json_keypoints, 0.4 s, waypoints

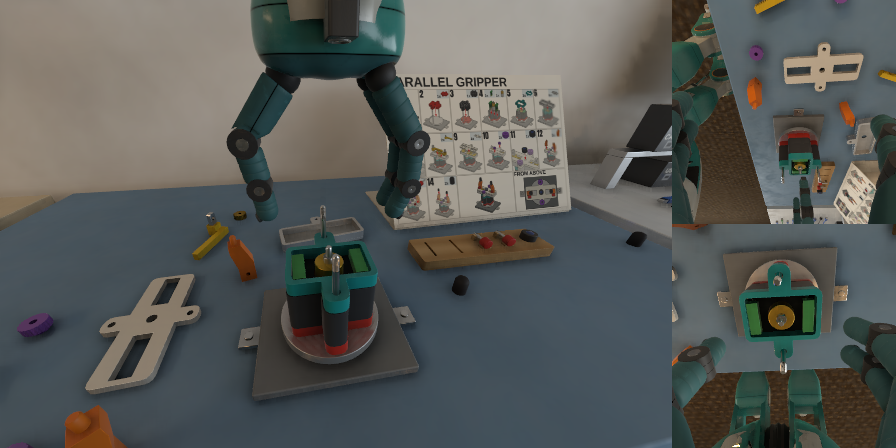R 378 -40 167, 0 0 -100, 0 -100 0, 87, tips 0 -53 146, 12 51 147, -12 51 147. L 344 254 224, 0 -30 -95, 100 -7 3, 126, tips 0 75 145, 12 -74 147, -12 -74 147. Base. Head -9 30. Camera 197 -15 251, 85 -14 -51, -16 -99 0
{"right": {"points": [378.8, -40.7, 287.4, 378.5, 13.2, 167.5, 378.5, -94.1, 167.2], "thumb": [0.0, -53.0, 145.8], "index": [11.5, 51.3, 146.8], "middle": [-11.5, 51.4, 146.9]}, "left": {"points": [343.6, 289.9, 338.7, 416.9, 248.4, 226.3, 271.3, 258.7, 222.4], "thumb": [0.0, 75.1, 145.4], "index": [11.5, -74.1, 146.5], "middle": [-11.5, -74.1, 146.5]}, "base": [0.0, 0.0, 0.000], "head": [-0.162, 0.532]}

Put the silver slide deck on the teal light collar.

{"right": {"points": [395.6, -43.4, 287.5, 402.3, 25.6, 167.7, 388.3, -111.6, 167.3], "thumb": [0.0, -67.8, 145.9], "index": [11.5, 68.3, 146.8], "middle": [-11.5, 68.4, 146.9]}, "left": {"points": [343.2, 291.0, 339.5, 416.7, 249.0, 227.5, 271.1, 259.8, 223.1]}, "base": [0.1, 0.1, 0.000], "head": [-0.160, 0.532]}
